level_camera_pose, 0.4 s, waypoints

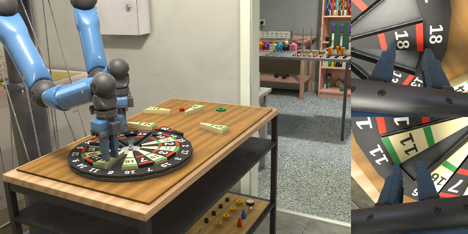R -228 497 1267, 0 100 0, 68 0 74, 24. L -221 498 1549, 0 100 -1, -12 1 99, 42. Base. Camera 569, -1 29 96, 100 5 0
R443624567500600500568500574024 L445625637500600499488501599042 B500500500

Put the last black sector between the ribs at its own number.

R464624598500600500568500574024 L468625660502600498509502600042
